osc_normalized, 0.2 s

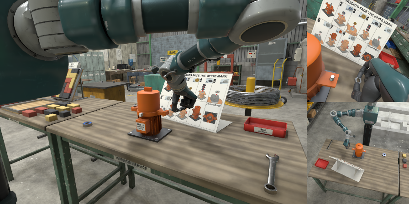R 497 -200 975, 5 21 -98, 97 -24 0, 5, tips 18 32 107, 18 58 109, 7 45 62, -10 43 56, -22 42 51. Base. Camera -140 -499 1190, 81 55 -23, 55 -83 -4

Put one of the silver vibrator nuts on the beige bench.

[-0.047, -0.147, -0.108, 0.000, 0.003, -0.505, 1.00, 0.000, 0.000, 0.000, 0.000, 0.000, 0.000, 0.000, 0.000, 0.000, 0.000, 0.000, 0.000, 0.000, 0.000, 0.000, 0.000, 0.000, 0.000]
